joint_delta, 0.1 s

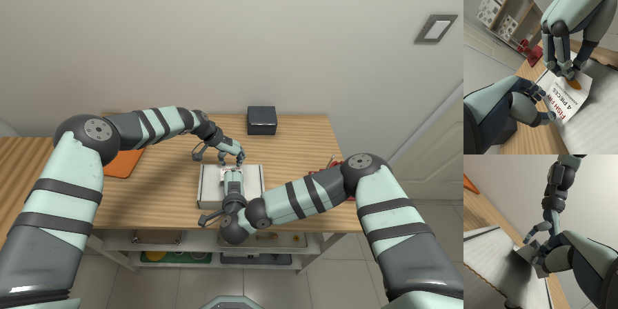R joints 80 13 59 111 8 97 -52, 494 4 110, 60 -1 -80, 80 0 60, 0, tips 13 35 104, 17 43 105, 4 45 104, -11 41 101. L joints 99 8 44 62 10 -39 -94, 568 2 100, -1 0 -100, -3 100 0, 35, tips 12 -16 104, 18 -63 105, 3 -63 105, -11 -63 102. Torso joints 835. Base. Head 0 52. Camera 132 -1 701, 62 0 -79, 0 -100 0

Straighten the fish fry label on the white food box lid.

R500500501500500500499500t501507497i499496499m500498499r501501500 L498500500501499504500501t500500500i500499500m501500500r500500500 B500500500
